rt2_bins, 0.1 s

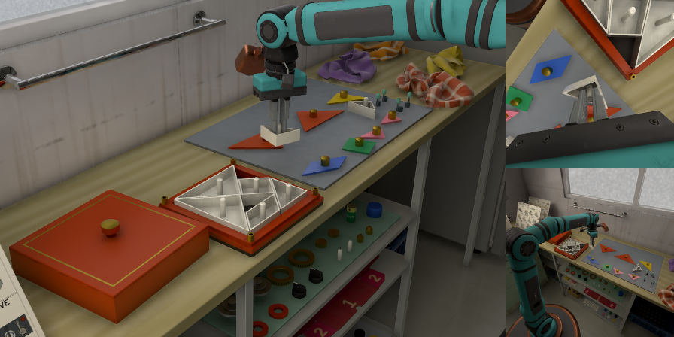R 702 -47 917, 0 0 -100, 54 84 0, 11. Base. Camera -25 1103 1507, 51 -73 -46, -82 -57 1

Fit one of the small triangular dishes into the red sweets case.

0 129 144 128 128 128 114 255 128 128 128
